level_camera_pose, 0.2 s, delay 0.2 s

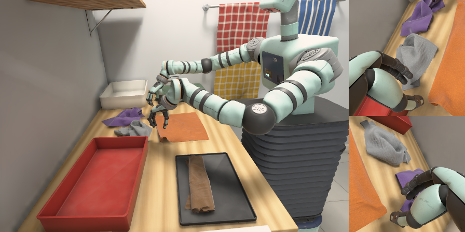R -120 396 1011, -6 100 0, -80 -5 -59, 33, tips 13 16 104, 18 62 105, 4 62 105. L -82 396 754, -5 100 0, 91 5 -42, 32, tips 13 -17 104, 18 -62 106, 3 -61 105. Base. Camera 1258, -2 43 90, 100 5 0
R470599503494600500420495441033t500500500i500500500m500500500 L480599438495600500591505458032t500500500i500500500m500500500 B500500500

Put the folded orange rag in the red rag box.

R478601504496600501413497451033 L487601439496600499595503470033i500501500m500499501
